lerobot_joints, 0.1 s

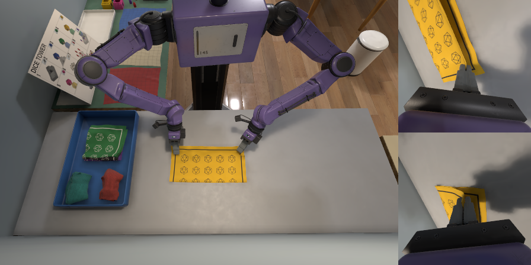R joints 101 50 36 129 -140 -70 45, 435 -219 814, 57 -5 -82, -82 7 -57, 6. L joints 65 53 80 118 27 48 -65, 456 85 815, 40 -41 -82, -57 59 -57, 2. Torso joints 779. Base. Camera 783 -132 1757, -42 3 -91, 9 100 -1
{"right_j1.pos": 100.6, "right_j2.pos": 49.7, "right_j3.pos": 35.6, "right_j4.pos": 128.8, "right_j5.pos": -140.3, "right_j6.pos": -69.5, "right_j7.pos": 44.8, "right_grip.pos": 7, "left_j1.pos": 65.1, "left_j2.pos": 52.5, "left_j3.pos": 79.7, "left_j4.pos": 117.6, "left_j5.pos": 27.1, "left_j6.pos": 48.2, "left_j7.pos": -65.0, "left_grip.pos": 2, "t1.pos": 778.7, "forward.pos": 0.0, "left.pos": 0.0, "turn_left.pos": 0.0}

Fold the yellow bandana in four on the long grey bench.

{"right_j1.pos": 100.6, "right_j2.pos": 49.7, "right_j3.pos": 35.6, "right_j4.pos": 128.9, "right_j5.pos": -140.3, "right_j6.pos": -69.5, "right_j7.pos": 44.8, "right_grip.pos": 5, "left_j1.pos": 65.0, "left_j2.pos": 52.4, "left_j3.pos": 79.8, "left_j4.pos": 117.5, "left_j5.pos": 27.2, "left_j6.pos": 48.3, "left_j7.pos": -65.1, "left_grip.pos": 0, "t1.pos": 778.7, "forward.pos": -0.3, "left.pos": 0.0, "turn_left.pos": 0.0}
